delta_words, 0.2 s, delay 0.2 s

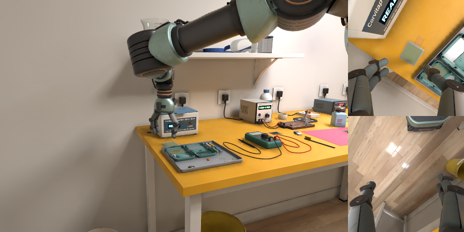R 843 333 650, 0 100 0, -91 0 42, 126, tips 0 -75 146, 12 74 147, -12 74 147. L -41 270 895, -2 100 7, 81 5 -59, 74, tips 0 46 145, 12 -45 147, -12 -45 147. Camera 327, 0 22 98, 100 1 0

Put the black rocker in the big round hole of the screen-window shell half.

R right 0 tipaway 0 L left 72 up 6 away 46 tipaway 11 ccw 13 tipleft 2 open 1t500501500i500500500m500501500
